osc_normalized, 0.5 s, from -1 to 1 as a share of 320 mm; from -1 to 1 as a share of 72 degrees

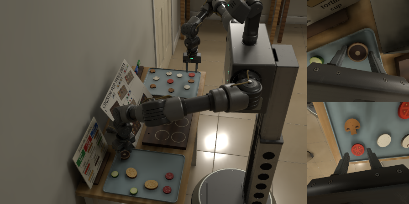R 309 -449 46, 0 0 -100, 100 0 0, 47. L 621 255 25, 7 -6 -100, -64 -76 0, 60. Base. Camera 275 1379 1346, 12 -75 -65, -99 -12 -5

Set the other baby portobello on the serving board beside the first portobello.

[0.000, 0.000, 0.000, 0.000, 0.000, 0.000, 0.15, -0.008, 0.002, 0.053, 0.000, 0.000, 0.003, 0.04, 0.000, 0.000, 0.000]
